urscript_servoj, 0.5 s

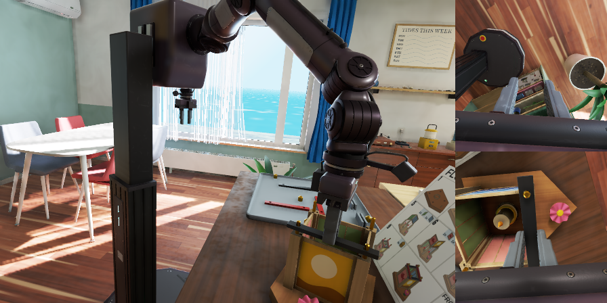R joints 68 123 -130 65 -37 32 -57, -83 -735 171, 0 0 -100, -98 -20 0, 17. L joints 84 69 -105 135 -77 -16 66, 298 235 217, 0 0 -100, 100 1 0, 36. Torso joints 941. Base. Camera -528 -886 422, 70 67 -25, 70 -71 7
servoj([1.1876, 2.1465, -2.2708, 1.1391, -0.6405, 0.5604, -1.0013]) # right
rq_move(216) # right
servoj([1.4726, 1.1974, -1.8266, 2.3645, -1.3443, -0.2748, 1.1479]) # left
rq_move(171) # left
set_torso([0.941])
set_base([0.000, 0.000, 0.0000])

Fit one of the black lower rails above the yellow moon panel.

servoj([1.2240, 2.1302, -2.3156, 1.1210, -0.6225, 0.5559, -0.9942]) # right
rq_move(236) # right
set_base([0.000, 0.000, 0.0002])
